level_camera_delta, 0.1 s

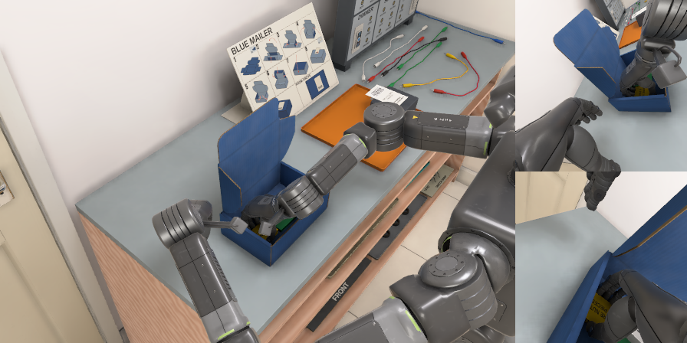R 6 926 737, -1 100 1, -77 -1 63, 46, tips 16 14 124, 21 76 125, 4 76 126, -12 72 120, -27 73 109. L -114 809 631, 0 100 7, -3 7 -100, 85, tips 15 4 125, 21 -97 126, 4 -97 125, -13 -97 122, -27 -96 107. Base. Camera 952, 0 69 72, 100 0 0

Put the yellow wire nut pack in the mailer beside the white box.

R501504501499500499486t500505499i500497500m499499499r499501501l500500500 L500500500500500500489t500493500i500507500m500507500r500507500l500507503 B500500500
